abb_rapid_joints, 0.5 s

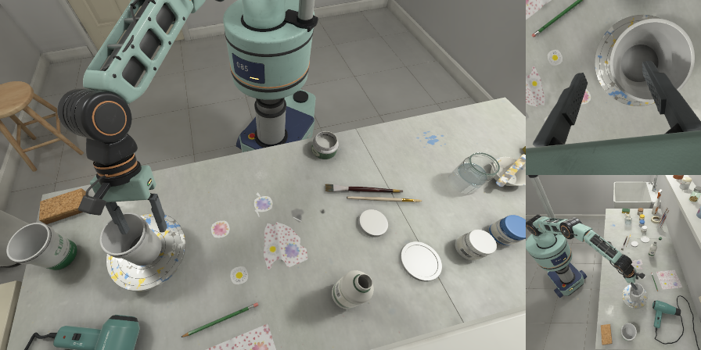R joints -17 66 -12 40 27 53 -32, 849 227 171, 35 26 -90, 55 -83 -3, 66. Torso joints 139. Camera 875 542 665, -43 -31 -85, -53 85 -4
MoveAbsJ [-16.8,65.5,-12.3,40.3,26.8,52.7,-31.6], vmax, fine, tool0;
g_MoveTo 65.5;
Set_torso [138.9];

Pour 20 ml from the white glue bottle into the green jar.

MoveAbsJ [-17.6,62.2,-8.5,39.6,34.0,57.6,-19.7], vmax, fine, tool0;
g_MoveTo 79.6;
